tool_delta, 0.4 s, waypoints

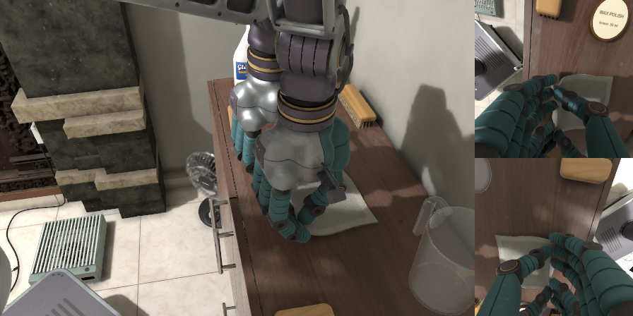R 90 574 465, 1 100 1, -95 1 -31, 2, tips 0 -19 232, 37 1 233, 0 11 235, -37 5 233. L 48 575 606, 0 100 1, 95 -1 30, 0, tips 0 16 231, 37 -4 233, 0 -12 236, -37 -3 233. Camera 631, -2 67 74, 100 4 0

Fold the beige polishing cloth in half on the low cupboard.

R500502500500500500498t500508497i500500500m500492497r500500500 L500498500500500500500t500493497i500499500m500508497r500501499
